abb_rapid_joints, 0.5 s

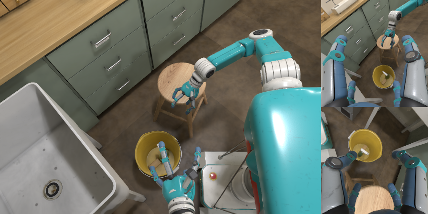R joints -11 60 2 134 61 -58 88, 364 -331 625, 46 39 -79, 58 -81 -6, 91, tips 0 -52 123, 52 0 123, 0 52 123, -52 0 123. L joints 129 66 -104 129 137 -6 88, 391 -10 926, 12 -88 -47, -89 -31 35, 126, tips 0 73 123, 73 0 123, 0 -73 123, -73 0 123. Torso joints 220. Camera 384 104 1530, 8 -42 -90, -100 -3 -7
T_ROB_R: MoveAbsJ [-10.9,60.4,2.0,134.4,61.5,-57.8,87.9], vmax, fine, tool0;
T_ROB_R: g_MoveTo 90.8;
T_ROB_R: Set_thumb [0.0,-52.2,123.3];
T_ROB_R: Set_index [52.0,0.0,123.4];
T_ROB_R: Set_middle [0.0,52.0,123.4];
T_ROB_R: Set_ring [-52.0,0.0,123.4];
T_ROB_L: MoveAbsJ [128.8,66.0,-104.0,129.3,136.8,-6.5,88.4], vmax, fine, tool0;
T_ROB_L: g_MoveTo 126.1;
T_ROB_L: Set_thumb [0.0,72.7,123.1];
T_ROB_L: Set_index [72.8,0.0,123.1];
T_ROB_L: Set_middle [0.0,-72.8,123.1];
T_ROB_L: Set_ring [-72.8,0.0,123.1];
Set_torso [219.8];

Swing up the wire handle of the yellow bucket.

T_ROB_R: MoveAbsJ [17.7,41.8,-28.3,129.5,33.0,-89.3,119.5], vmax, fine, tool0;
T_ROB_R: g_MoveTo 91.1;
T_ROB_R: Set_thumb [0.0,-51.9,123.1];
T_ROB_R: Set_index [52.2,0.0,123.1];
T_ROB_R: Set_middle [0.0,52.2,123.1];
T_ROB_R: Set_ring [-52.3,0.0,123.1];
T_ROB_L: MoveAbsJ [129.9,65.0,-104.5,129.0,137.0,-5.8,89.1], vmax, fine, tool0;
